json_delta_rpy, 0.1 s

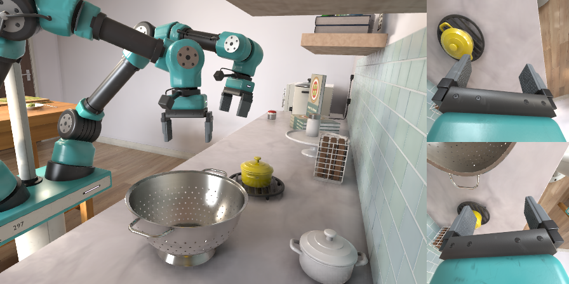R 655 -20 196, 8 -2 -100, -97 -24 -7, 94. L 678 253 227, -14 -18 -97, -81 59 1, 94. Camera 971 -619 377, -37 89 -28, 92 39 5

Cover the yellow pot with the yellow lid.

{"done": true}
